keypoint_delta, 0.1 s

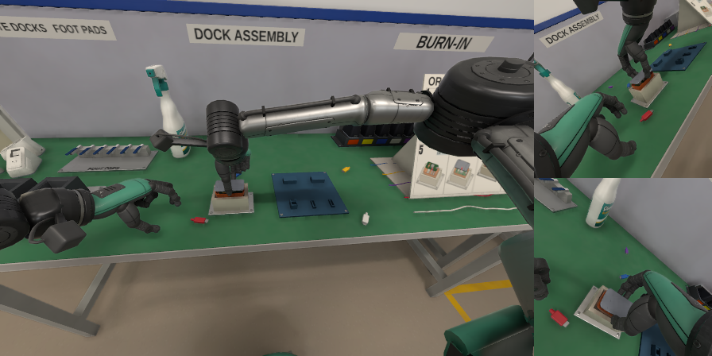R -87 310 347, -1 100 0, -10 0 99, 39, tips 15 19 124, 23 73 126, 7 73 125, -10 42 59, -21 40 54. L -225 333 260, 26 94 22, -36 31 -88, 52, tips 15 -13 124, 24 -80 125, 6 -81 125, -10 -40 66, -21 -39 59. Base. Head -14 33. Camera 392, 2 64 77, 100 -3 0

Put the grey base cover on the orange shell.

R500508501498501515501501486t500506499i500496499m500497499r500500500l500500500 L500500500502499504499502496t500500500i500500500m500499500r500501500l500500500 B500500500 E500500
